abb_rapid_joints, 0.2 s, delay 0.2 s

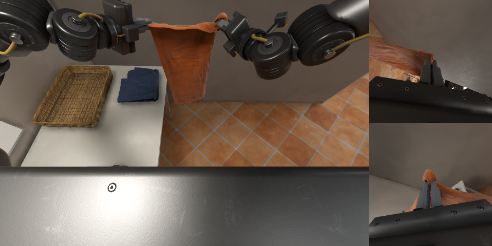R joints 129 25 -148 136 15 -68 173, 575 -118 566, 92 35 -19, 10 -66 -75, 5. L joints 78 44 -60 132 -55 -43 29, 576 114 572, 79 -54 -29, 24 -17 96, 3. Torso joints 942. Base. Head 0 63. Camera 114 0 818, 45 0 -89, 0 -100 0
T_ROB_R: MoveAbsJ [129.0,25.1,-147.6,136.0,15.0,-68.4,173.2], vmax, fine, tool0;
T_ROB_R: g_MoveTo 5.4;
T_ROB_L: MoveAbsJ [78.3,43.7,-59.7,131.9,-55.1,-43.2,29.4], vmax, fine, tool0;
T_ROB_L: g_MoveTo 2.8;
Set_torso [942.2];
Set_base [0.0,0.0,0.0];
Set_head [0.0,63.0];

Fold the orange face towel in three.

T_ROB_R: MoveAbsJ [129.7,24.6,-148.1,136.6,14.6,-69.0,174.3], vmax, fine, tool0;
T_ROB_R: g_MoveTo 3.8;
T_ROB_L: MoveAbsJ [78.8,43.8,-59.8,132.6,-55.7,-43.4,30.3], vmax, fine, tool0;
T_ROB_L: g_MoveTo 0.0;
Set_base [84.4,0.0,0.0];
Set_head [-0.1,62.9];
